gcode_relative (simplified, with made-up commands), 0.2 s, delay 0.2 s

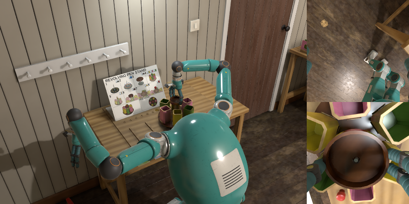R 438 -167 968, 0 2 -100, 99 -12 0, 81, tips 0 -53 145, 12 46 147, -12 46 147. L 262 548 1009, 0 0 -100, 61 -79 0, 126, tips 0 75 145, 12 -74 147, -12 -74 147. Base. Camera -827 817 1998, 71 -45 -55, -56 -83 -3

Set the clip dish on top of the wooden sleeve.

T1 G91 G1 X0.0 Y0.1 Z-5.6 A0.0 B0.0 C0.0 S66.7
